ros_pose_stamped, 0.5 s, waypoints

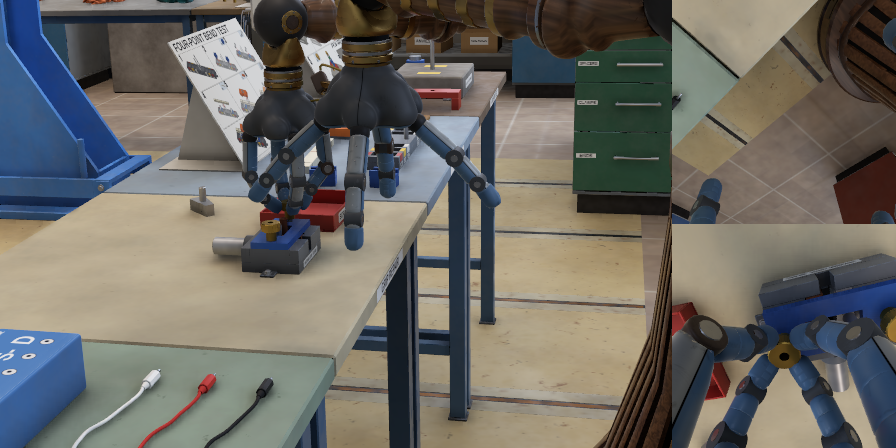R 566 -33 881, 0 0 -100, 87 49 0, 21, tips 0 -20 178, 21 0 178, 0 20 178, -20 0 179. L 366 306 971, 0 0 -100, 0 -100 0, 195, tips 0 110 179, 146 0 157, 0 -110 179, -146 0 157. Base. Camera 107 1605 1352, 22 -93 -29, -98 -22 -4
right_pose: {position: {x: 0.5659, y: -0.0334, z: 0.8814}, orientation: {x: 0.504, y: 0.864, z: 0.000, w: 0.003}}
right_gripper: {position: 0.0210}
right_thumb: {thumb_x: 0.0000, thumb_y: -0.0202, thumb_z: 0.1778}
right_index: {index_x: 0.0205, index_y: -0.0001, index_z: 0.1784}
right_middle: {middle_x: 0.0000, middle_y: 0.0204, middle_z: 0.1781}
right_ring: {ring_x: -0.0199, ring_y: -0.0003, ring_z: 0.1787}
left_pose: {position: {x: 0.3656, y: 0.3064, z: 0.9709}, orientation: {x: 1.000, y: 0.000, z: -0.001, w: 0.001}}
left_gripper: {position: 0.1954}
left_thumb: {thumb_x: 0.0000, thumb_y: 0.1097, thumb_z: 0.1789}
left_index: {index_x: 0.1458, index_y: 0.0000, index_z: 0.1572}
left_middle: {middle_x: 0.0000, middle_y: -0.1098, middle_z: 0.1788}
left_ring: {ring_x: -0.1458, ring_y: 0.0000, ring_z: 0.1572}
base: {forward: 0.0000, left: 0.0000, turn_left: 0.000}

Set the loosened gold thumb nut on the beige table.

right_pose: {position: {x: 0.5660, y: -0.0333, z: 0.8827}, orientation: {x: 0.036, y: 0.999, z: -0.001, w: 0.000}}
right_gripper: {position: 0.0064}
right_thumb: {thumb_x: 0.0000, thumb_y: -0.0105, thumb_z: 0.1730}
right_index: {index_x: 0.0051, index_y: 0.0003, index_z: 0.1696}
right_middle: {middle_x: -0.0002, middle_y: 0.0056, middle_z: 0.1702}
right_ring: {ring_x: -0.0044, ring_y: 0.0005, ring_z: 0.1702}
left_pose: {position: {x: 0.3654, y: 0.3063, z: 0.9711}, orientation: {x: 1.000, y: 0.000, z: -0.001, w: 0.000}}
left_thumb: {thumb_x: 0.0000, thumb_y: 0.1097, thumb_z: 0.1788}
left_index: {index_x: 0.1454, index_y: 0.0000, index_z: 0.1575}
left_ring: {ring_x: -0.1454, ring_y: 0.0000, ring_z: 0.1575}
